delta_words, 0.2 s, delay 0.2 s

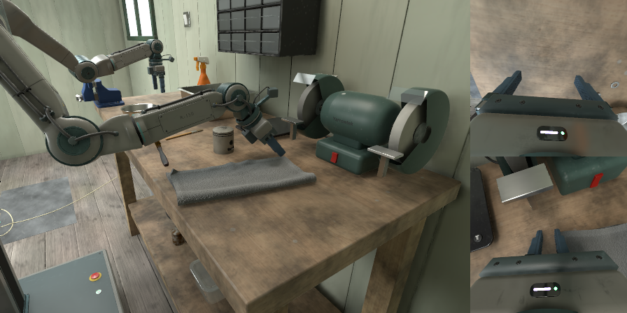R 120 303 743, 62 76 19, 29 0 -96, 24. L -407 261 1511, 0 100 0, 53 0 -85, 110. Camera 327, 0 40 92, 100 1 0

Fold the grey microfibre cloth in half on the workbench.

R down 5 L right 0 tipaway 0
